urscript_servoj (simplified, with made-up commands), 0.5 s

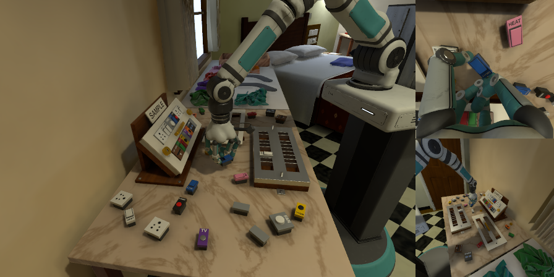R joints -7 45 91 0 44 -11, 644 68 840, 0 0 -100, 95 31 0, 36, tips 0 -47 147, -20 7 91, 9 13 147, -8 13 147, 13 4 118. Torso joints 669. Base. Camera 779 684 1294, -13 -85 -51, -98 17 -5
servoj([-0.1157, 0.7848, 1.5926, -0.0016, 0.7602, -0.2007])
rq_move(196)
set_thumb([0.000, -0.047, 0.147])
set_index([-0.020, 0.007, 0.091])
set_middle([0.009, 0.013, 0.147])
set_ring([-0.008, 0.013, 0.147])
set_little([0.013, 0.004, 0.118])
set_torso([0.669])
set_base([0.000, 0.000, 0.0000])

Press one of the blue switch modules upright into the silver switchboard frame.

servoj([-0.0182, 0.4394, 2.1090, -0.0058, 0.5900, 0.2155])
rq_move(201)
set_thumb([0.000, -0.044, 0.147])
set_index([-0.020, 0.007, 0.093])
set_middle([0.009, 0.012, 0.147])
set_ring([-0.008, 0.012, 0.147])
set_little([0.015, 0.005, 0.115])
set_base([0.000, 0.000, 0.0001])
